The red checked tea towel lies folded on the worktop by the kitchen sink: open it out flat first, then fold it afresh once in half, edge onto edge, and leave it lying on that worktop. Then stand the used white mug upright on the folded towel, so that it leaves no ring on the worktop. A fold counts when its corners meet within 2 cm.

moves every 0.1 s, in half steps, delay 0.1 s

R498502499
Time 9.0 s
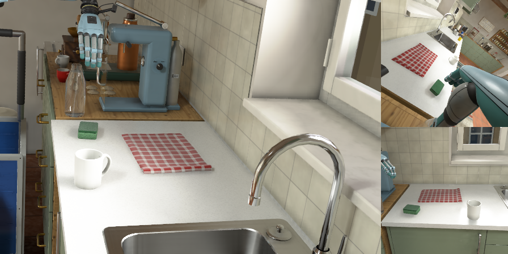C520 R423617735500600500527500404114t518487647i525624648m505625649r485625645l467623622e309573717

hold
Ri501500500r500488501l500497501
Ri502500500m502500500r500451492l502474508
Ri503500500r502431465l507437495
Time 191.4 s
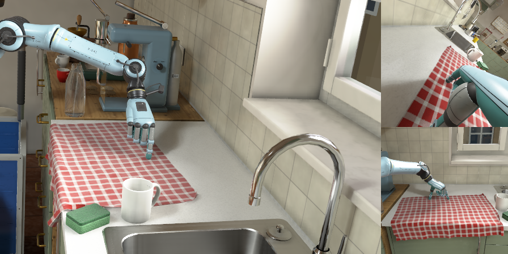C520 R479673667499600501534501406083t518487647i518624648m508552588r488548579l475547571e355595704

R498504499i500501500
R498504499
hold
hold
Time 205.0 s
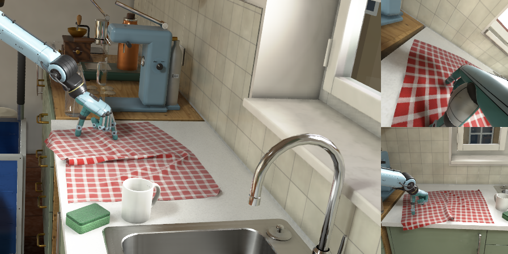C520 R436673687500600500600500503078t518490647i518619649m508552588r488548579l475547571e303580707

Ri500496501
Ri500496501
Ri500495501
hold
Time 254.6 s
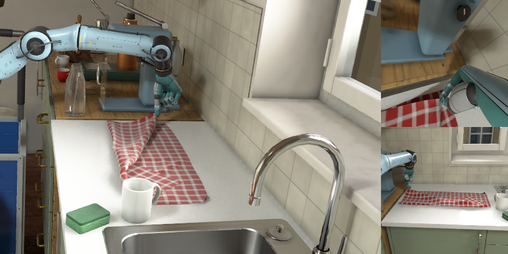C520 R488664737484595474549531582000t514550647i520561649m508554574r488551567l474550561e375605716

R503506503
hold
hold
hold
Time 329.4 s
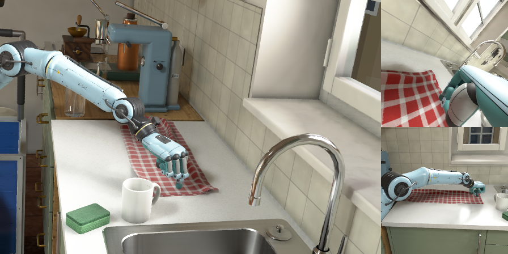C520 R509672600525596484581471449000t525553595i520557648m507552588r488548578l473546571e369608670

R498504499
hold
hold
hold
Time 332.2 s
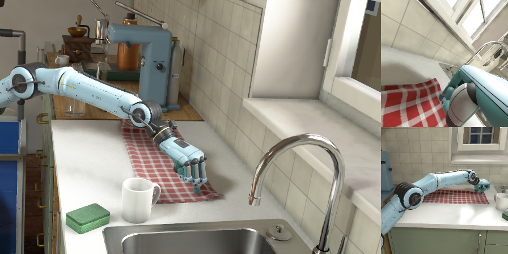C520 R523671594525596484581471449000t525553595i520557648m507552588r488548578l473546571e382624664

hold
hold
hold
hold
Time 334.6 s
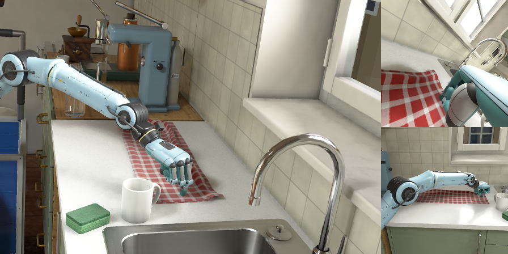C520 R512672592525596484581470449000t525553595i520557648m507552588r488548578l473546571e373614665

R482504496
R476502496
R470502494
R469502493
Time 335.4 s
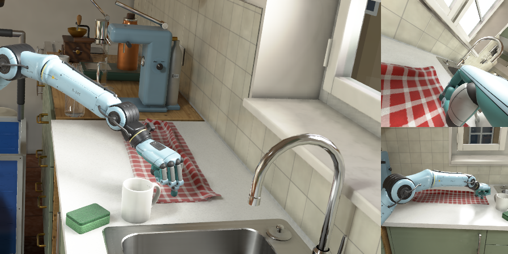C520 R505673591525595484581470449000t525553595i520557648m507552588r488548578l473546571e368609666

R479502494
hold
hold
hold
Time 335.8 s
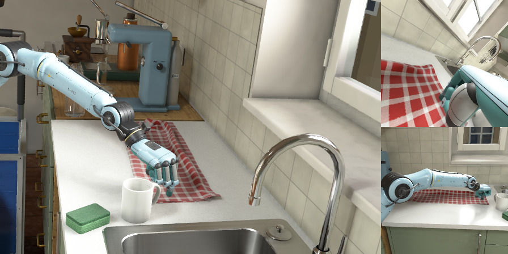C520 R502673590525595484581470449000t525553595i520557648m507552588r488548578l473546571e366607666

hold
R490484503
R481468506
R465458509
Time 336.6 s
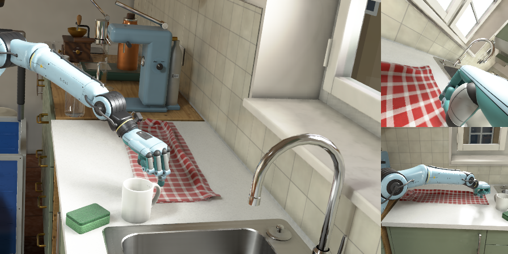C520 R493665592525595484581470449000t525553595i520557648m507552588r488548578l473546571e357599669

R439496499
R456508497
R468516495
R474520495
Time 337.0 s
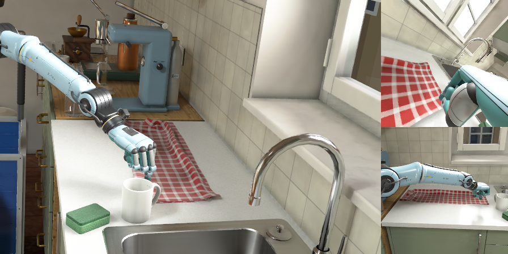C520 R485665592525595484581470449000t525553595i520557648m507552588r488548578l473546571e352595671

R477522494
R479520494
R481520493
R481520493
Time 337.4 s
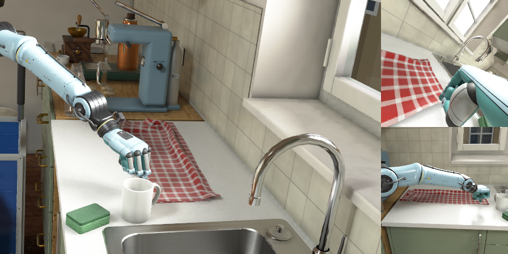C520 R482668591525595484581470449000t525553595i520557648m507552588r488548578l473546571e350595671

R483522494
R485522495
R489520496
R491514497
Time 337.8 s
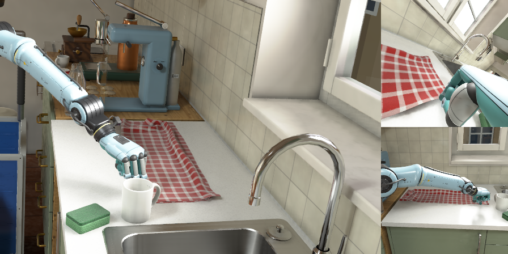C520 R480672590525596484581470449000t525553595i520557648m507552588r488548578l473546571e349595670

hold
hold
R496502499
hold
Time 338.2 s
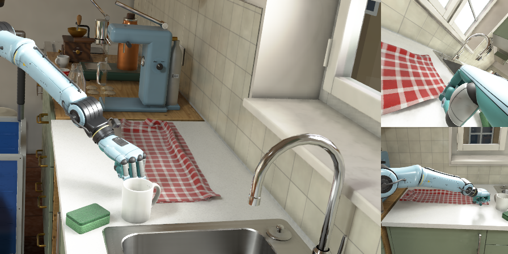C520 R479672590525596484581470449000t525553595i520557648m507552588r488548578l473546571e349595670

hold
hold
hold
R494502498
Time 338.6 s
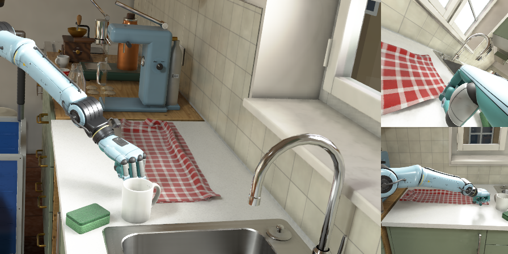C520 R479672590525596484581470449000t525553595i520557648m507552588r488548578l473546571e349595670

hold
R495504496
R497502497
hold
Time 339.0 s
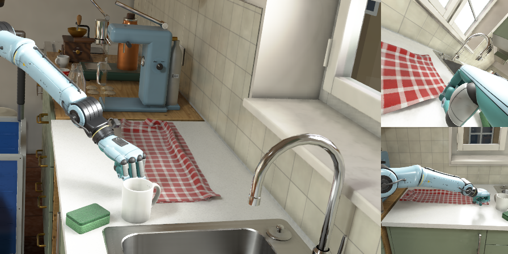C520 R479673590525596484581470449000t525553595i520557648m507552588r488548578l473546571e349595670

hold
R500478500
R504456501
R514446503504508495500
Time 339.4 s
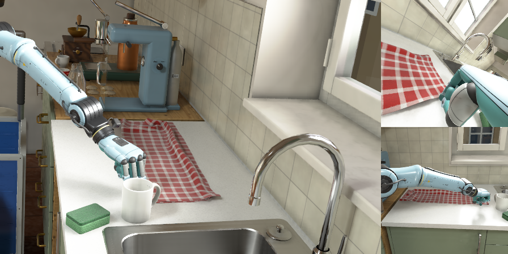C520 R480671590525596484581470449000t525553595i520557648m507552588r488548578l473546571e349595670

R522454504510518491500
R534474506514526484500
R542486509518532481500
R546492508518536479500
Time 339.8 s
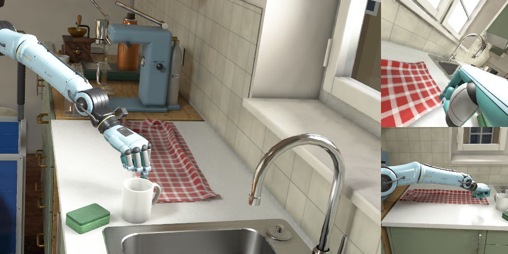C520 R484664592529595487574469440000t525553595i520557648m507552588r488548578l473546571e350594672

R550494510521538478500
R550494510521538478500e554528505
R550494510519538477500
R550494510519538477500
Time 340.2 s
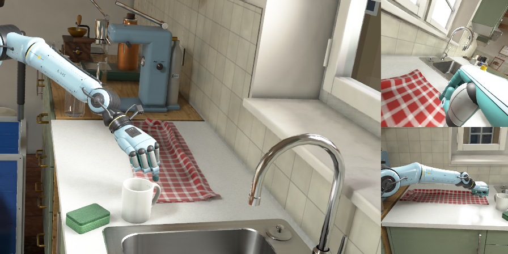C520 R493663593537592490556469423000t525553595i520557648m507552588r488548578l473546571e355597673

R550494510519538477500
R550494510519538477500
R549494511519538477500
R549498511521538478500
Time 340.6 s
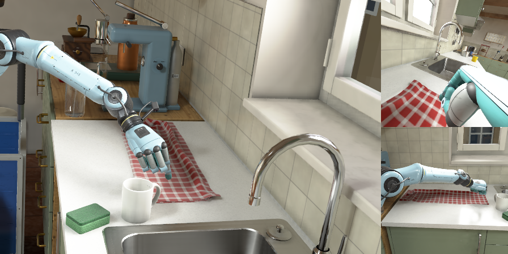C520 R501662595546588491535473410000t525553595i520557648m507552588r488548578l473546571e361600674

R550496514521538478500
R551494512521538478500
R550496514518538479500
R549496511519538477500
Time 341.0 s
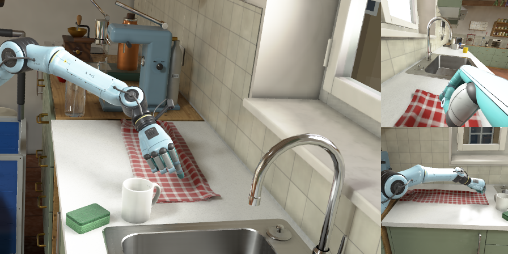C520 R511661597556582490509482402000t525553595i520557648m507552588r488548578l473546571e371608675

R550496514519538477500
R551496512519538477500
R548498513518536479500
R540498512517530483500
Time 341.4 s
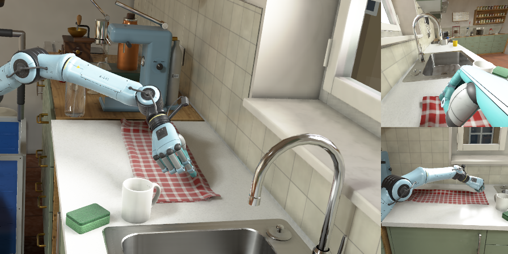C520 R519660599562577486489492401000t525553595i520557648m507552588r488548578l473546571e378614676

R531498509514524486500
hold
hold
hold
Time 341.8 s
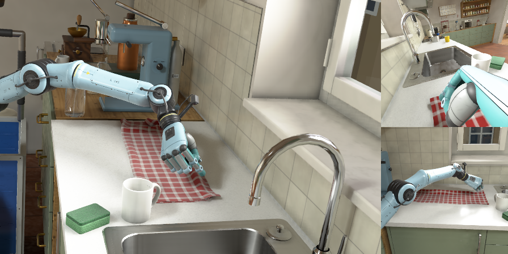C520 R525659600566573484476500403000t525553595i520557648m507552588r488548578l473546571e385622676

hold
hold
hold
Rt500500510i499510503
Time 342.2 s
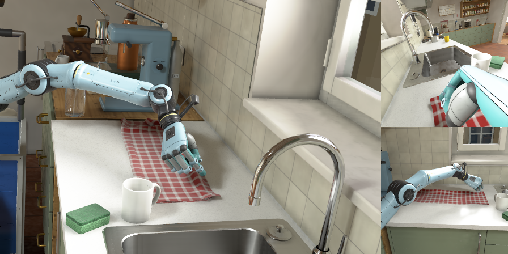C520 R525659600566573483476500403000t525553595i520557648m507552588r488548578l473546571e386623676

Rt498492533i497532505
Rt495465549i498547503l501500500
Rt494438538i499553496
Rt496446516i500538494
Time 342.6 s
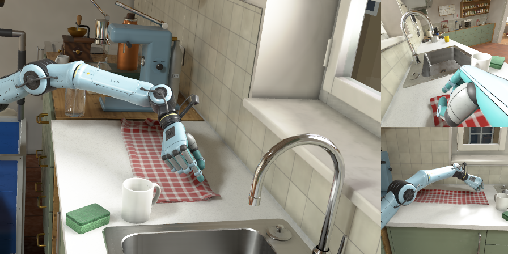C520 R525659600566573483476500403041t520518647i518603653m507552588r488548578l474546571e386623676

Rt498471501i500521495l501500500
Rt499490498
hold
hold
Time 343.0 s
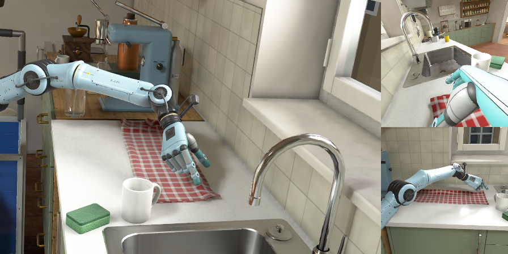C520 R525659600566573483476500403080t518489647i518620649m507552588r488548578l474546571e386623676

hold
hold
hold
hold
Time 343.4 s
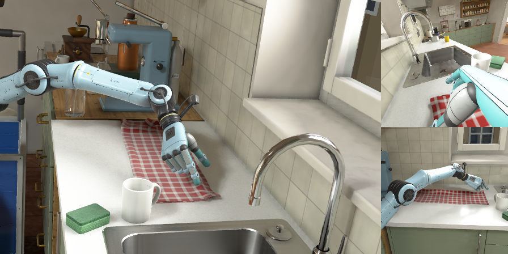C520 R525659600566573483476500403081t518487647i518621649m507552588r488548578l475546571e386623676

hold
hold
hold
hold
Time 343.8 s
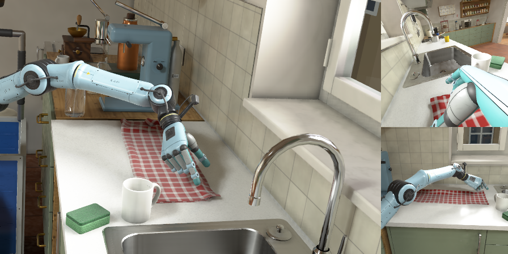C520 R525659600566573483476500403081t518487647i518621649m507552588r488548578l475546571e386623676

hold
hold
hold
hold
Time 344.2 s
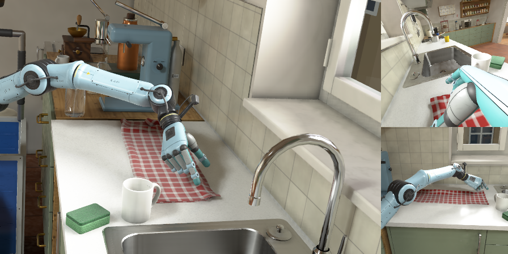C520 R525659600566573483476500403081t518487647i518621649m507552588r488548578l475546571e386623676

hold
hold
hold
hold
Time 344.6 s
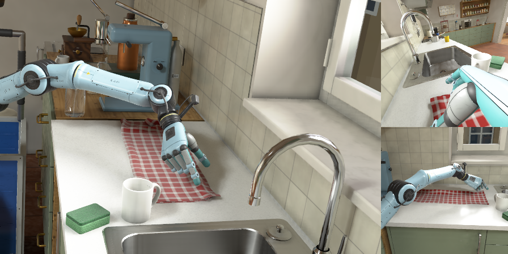C520 R525659600566573483476500403081t518487647i518621649m507552588r488548578l475546571e386623676

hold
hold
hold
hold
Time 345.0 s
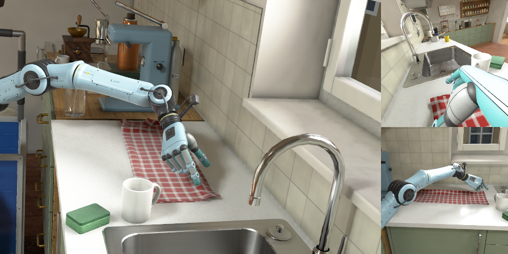C520 R525659600566573483476500403081t518487647i518621649m507552588r488548578l475546571e386623676

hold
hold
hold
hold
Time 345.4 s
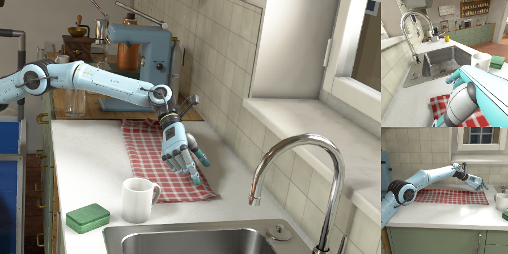C520 R525659600566573483476500403081t518487647i518621649m507552588r488548578l475546571e386623676

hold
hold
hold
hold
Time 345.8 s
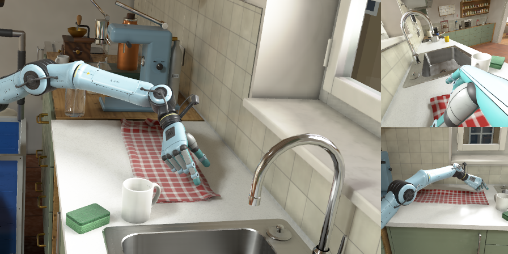C520 R525659600566573483476500403081t518487647i518621649m507552588r488548578l475546571e386623676

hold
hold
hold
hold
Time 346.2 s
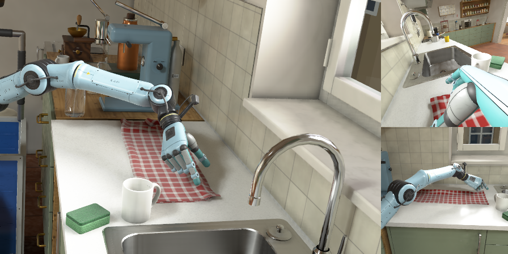C520 R525659600566573483476500403081t518487647i518621649m507552588r488548578l475546571e386623676

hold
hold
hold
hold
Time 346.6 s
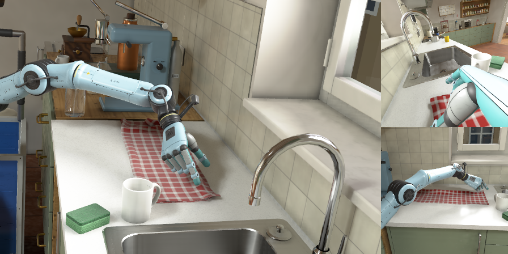C520 R525659600566573483476500403081t518487647i518621649m507552588r488548578l475546571e386623676

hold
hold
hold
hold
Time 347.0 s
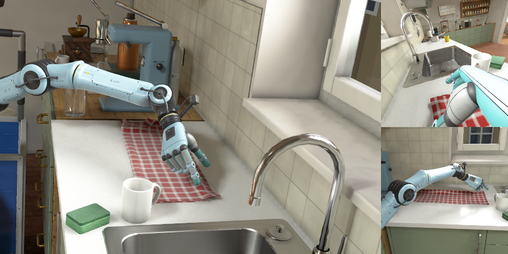C520 R525659600566573483476500403081t518487647i518621649m507552588r488548578l475546571e386623676

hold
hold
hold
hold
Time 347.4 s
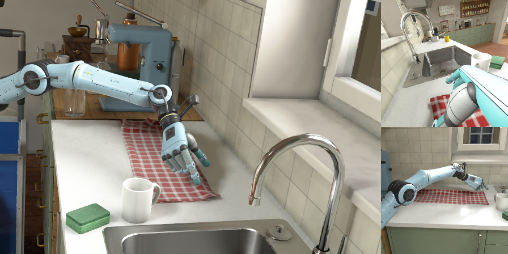C520 R525659600566573483476500403081t518487647i518621649m507552588r488548578l475546571e386623676

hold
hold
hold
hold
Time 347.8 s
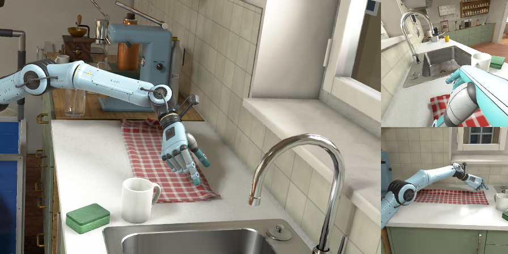C520 R525659600566573483476500403081t518487647i518621649m507552588r488548578l475546571e386623676

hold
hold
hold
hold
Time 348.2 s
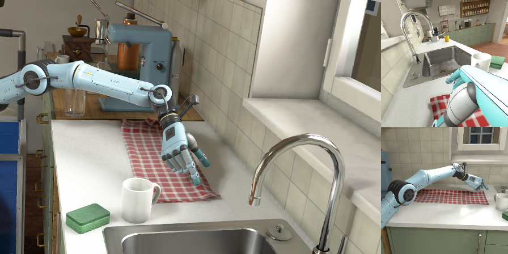C520 R525659600566573483476500403081t518487647i518621649m507552588r488548578l475546571e386623676

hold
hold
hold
R491500520499492504500t500506501i500498500
